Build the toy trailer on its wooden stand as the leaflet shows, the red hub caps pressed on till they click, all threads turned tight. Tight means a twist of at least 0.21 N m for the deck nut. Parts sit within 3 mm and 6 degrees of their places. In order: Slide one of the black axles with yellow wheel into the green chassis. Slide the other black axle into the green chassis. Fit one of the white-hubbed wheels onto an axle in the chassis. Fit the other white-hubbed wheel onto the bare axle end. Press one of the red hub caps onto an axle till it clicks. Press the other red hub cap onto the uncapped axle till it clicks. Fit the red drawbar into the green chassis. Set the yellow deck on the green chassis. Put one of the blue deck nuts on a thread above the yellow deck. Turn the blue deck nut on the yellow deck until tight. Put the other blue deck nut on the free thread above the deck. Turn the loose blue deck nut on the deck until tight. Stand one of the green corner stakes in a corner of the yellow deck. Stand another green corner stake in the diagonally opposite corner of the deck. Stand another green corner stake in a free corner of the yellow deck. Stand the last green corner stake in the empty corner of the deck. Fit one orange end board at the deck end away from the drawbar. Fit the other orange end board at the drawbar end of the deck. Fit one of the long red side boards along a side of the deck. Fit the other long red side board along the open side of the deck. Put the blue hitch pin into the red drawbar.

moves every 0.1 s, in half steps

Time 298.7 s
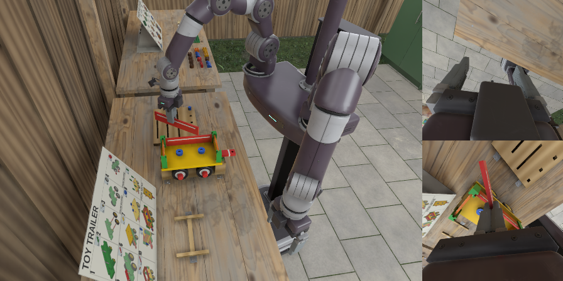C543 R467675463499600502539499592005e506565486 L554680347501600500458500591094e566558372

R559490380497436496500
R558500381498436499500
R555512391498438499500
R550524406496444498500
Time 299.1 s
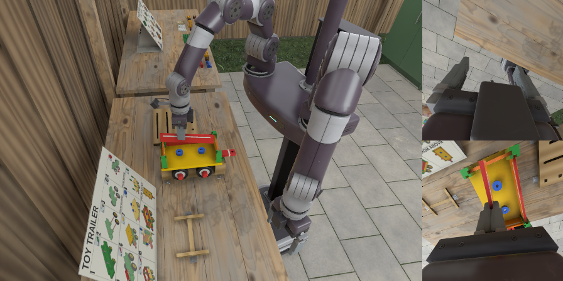C543 R477676442500600502501498600005e511567473 L554680347501600500458500591094e566558372

R533528438496464498500
R516528470497482501500
R506516489
R503506499
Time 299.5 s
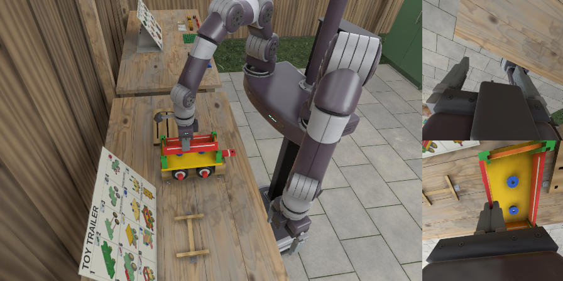C543 R481681433500600501483499599005e512572467 L554680347501600500458500591094e566558372

hold
hold
R503506504501500498500
R503516504
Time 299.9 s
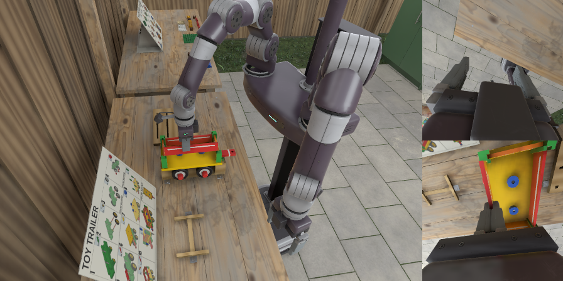C543 R481682433501600501483499599005e512572466 L555680347500600501458500591094e566558372

R503518504
R501514503
R501508503
hold
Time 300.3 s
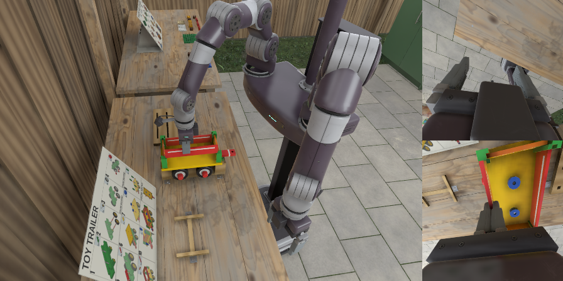C543 R481685433501600501483499599005e511575465 L554680347501600501458500591094e566558372

hold
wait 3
R500498504
hold
hold
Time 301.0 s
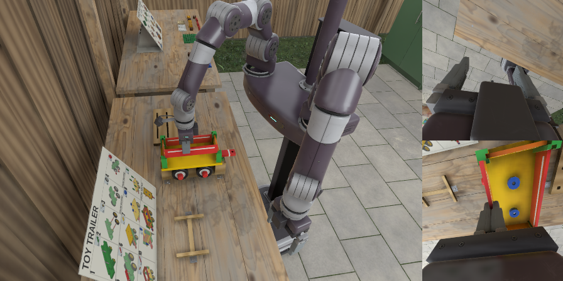C543 R481685433501600501483499599005e511575466 L554680347501600501458500591094e566558372

hold
R503516504
R503534504
R501546503
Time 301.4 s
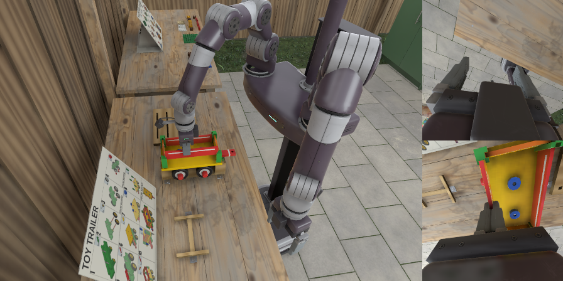C543 R481689434501600502483499599005e510577465 L555680347500600500458500591094e566558372

R499544502
R501534503
R501524503
hold
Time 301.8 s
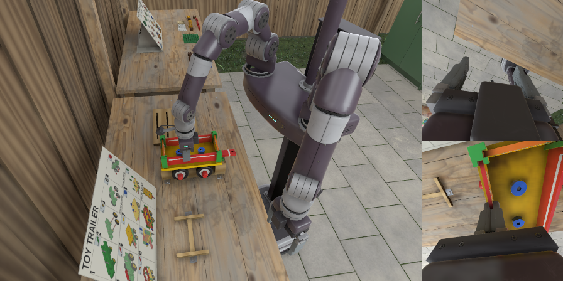C543 R481697434501600501483499599005e508583463 L554680347501600500458500591094e566558372

R501502503500500500525
hold
hold
hold
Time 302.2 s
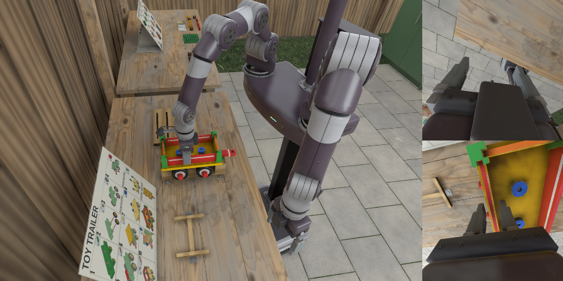C543 R481697434501600502483499599030e508583462 L554680347501600501458500591094e566558372

hold
hold
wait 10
R502472501
R500446504500502500516
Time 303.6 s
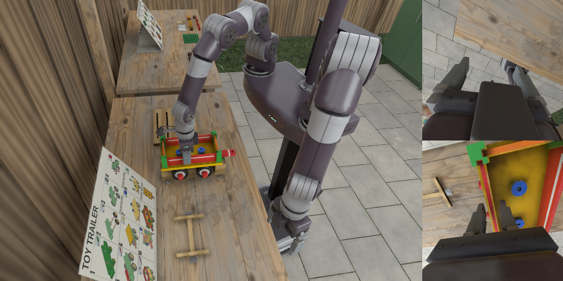C543 R481696434501600502483499599030e508582463 L554680347501600501458500591094e566558372

R499434522500514500500
R499442549500528500500
R498462585500542500500
R496484615500550500500
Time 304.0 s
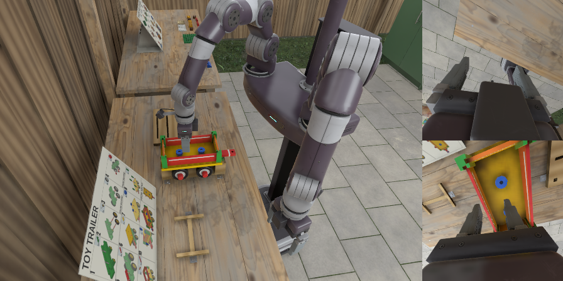C543 R481684443501600501501499600046e511571471 L555680347500600501458500591094e566558372

R495500629500552500500
R496508631500550500500
R498514632503548499500
R498518632503546499500
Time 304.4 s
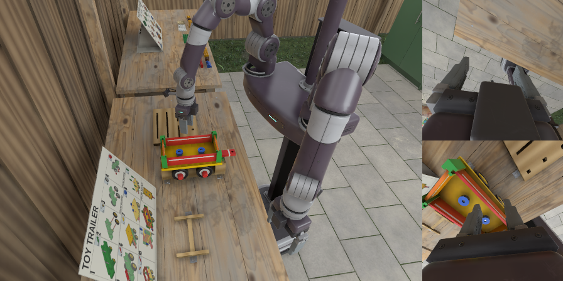C543 R480685469501600500536500593046e508567485 L554680347500600501458500591094e566558372

R496522631502544501500
R496524631502544501500
R496526631503544499500
R496526631502544501500
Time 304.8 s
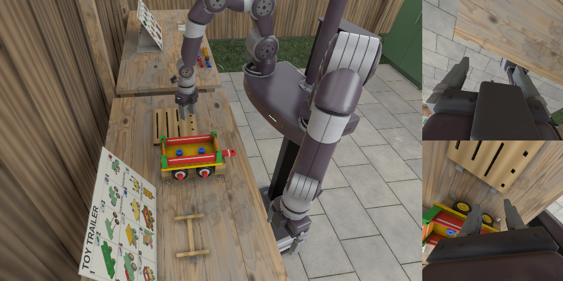C543 R479690495501600499564500577046e503568500 L554680347500600501458500591094e566558372

R497530630502544501500
R498530628504544500500
R495534629504544500500
R496536627502542501500e494538585 Le500500500
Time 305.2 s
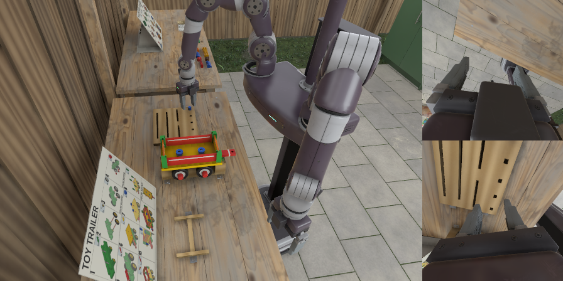C543 R478697520501600499584499554046e499573518 L554679347500600501458500591094e566558372

R497540625502542501500
R499544622502542501500
R498550610504540500500
R499552592504534500500
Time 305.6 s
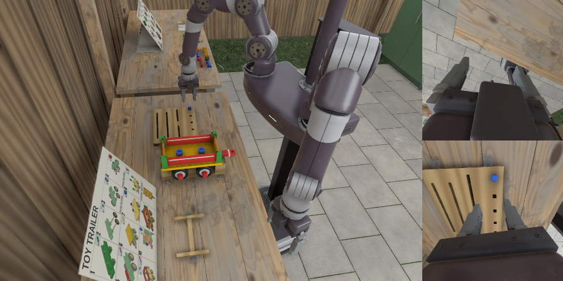C543 R477706544501600499596500527046e498583535 L554679347500600500458500591094e566558372

R500546559502522501500
R500532530502510501500
R503516511
R503504504
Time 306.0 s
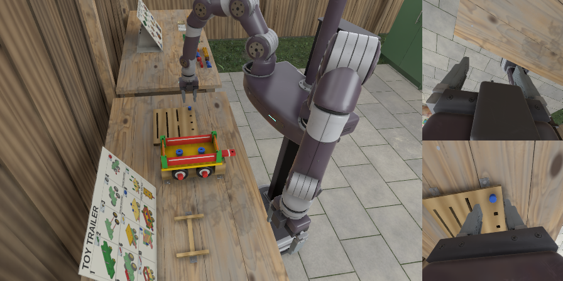C543 R477713552501600499599499517046e497590541 L554679347501600500458500591094e566558372

R502500501
hold
hold
hold
R503498499
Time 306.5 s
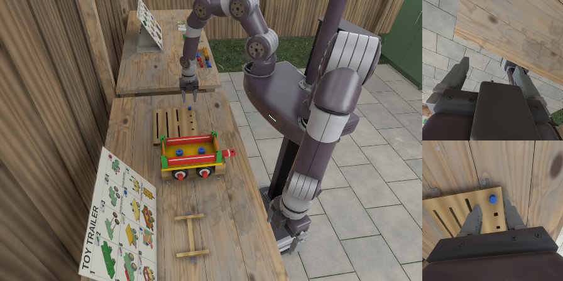C543 R477713552501600500599499517046e497591541 L554679347501600500458500591094e566558372

hold
hold
hold
R503522499
R503542499
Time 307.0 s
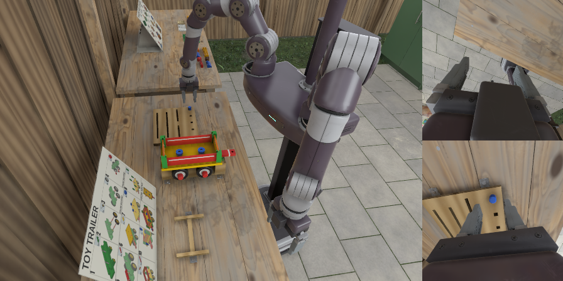C543 R477713552501600500599499517046e497592541 L554679347501600500458500591094e566558372

R502550501
R502542501
R502532501
R502524501
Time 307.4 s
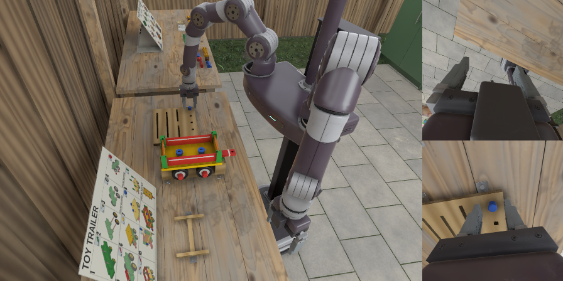C543 R477724552501600499599499517046e495600542 L554679347501600500458500591094e566558372

hold
R503502499
hold
hold
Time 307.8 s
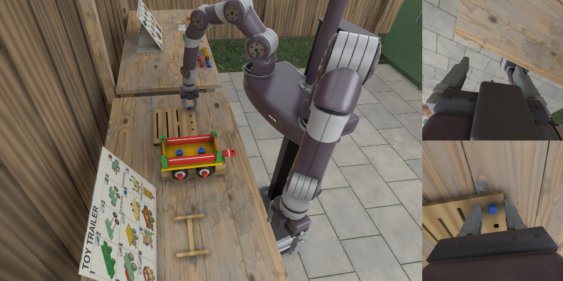C543 R477726552501600500599499517046e494602542 L554679347501600500458500591094e566558372

R502498501500502500460
R502500501500502500460
R502500501500500500460
R502498501500500500483
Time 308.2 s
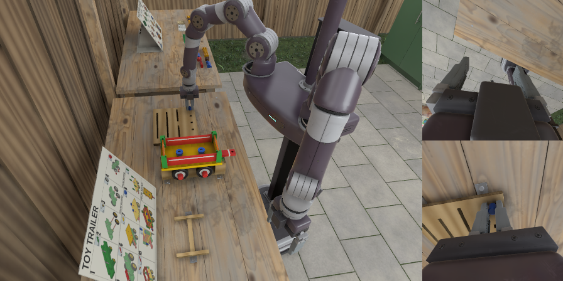C543 R477726552501600500599499516016e494602542 L554679347501600500458500591094e566558372

hold
hold
R502478501
R502454496500496500500
R503434481500482500500
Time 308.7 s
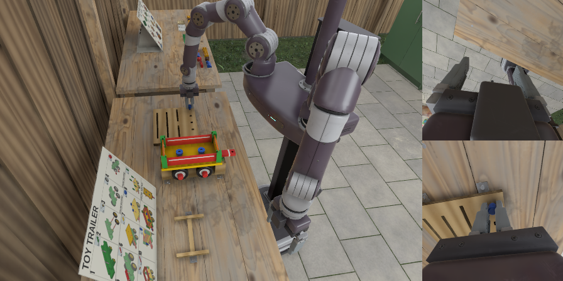C543 R477722552501600500599499517016e495598542 L554679347501600500458500591094e566558372

R505426460500466500500
R510420433500452500500
R516422409498444499500
R525428398498442499500
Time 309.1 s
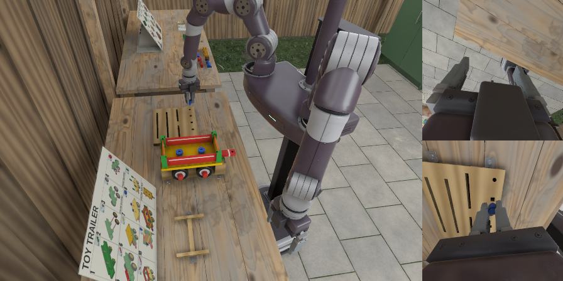C543 R479706540500600501589499546016e498582531 L554679347501600500458500591094e566558372

R532434392498444499500
R537440391498446499500
R542444391496446498500
R546448391496446498500
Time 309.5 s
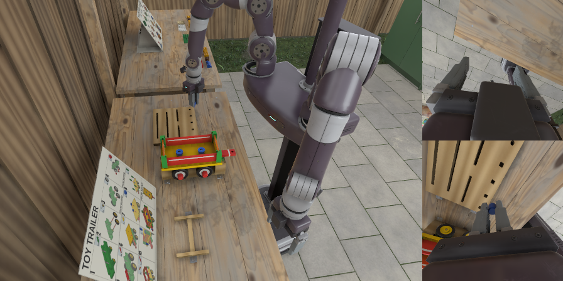C543 R485694520500600501568499574016e505569515 L554680347501600500458500591094e566558372

R551452391498448499500
R556458389498448499500
R561462390496450498500
R566468392497452496500
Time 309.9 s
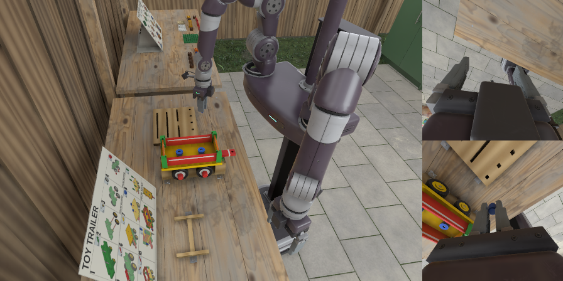C543 R496684495500600501532499595016e515560500 L554680347501600500458500591094e566558372

R569474394497452496500
R574482394496454498500
R577490396496458498500
R582506401498462499500
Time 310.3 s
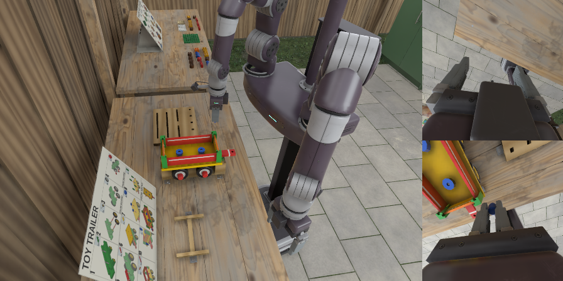C543 R511680474500600501500499600016e526556487 L554680347501600500458500591094e566558372

R582522405499466497500e545524436 Le501500498
R573546421497478496500e530542430
R561562440496490498500e519554431 Le501500498
R538556466
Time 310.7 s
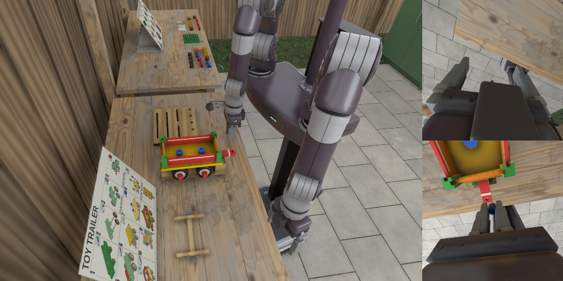C543 R524687459500600502484498599016e533564472 L555680347501600501458500591094e566558372

R519542485
R508530497
R504522500498500499500
R502512501
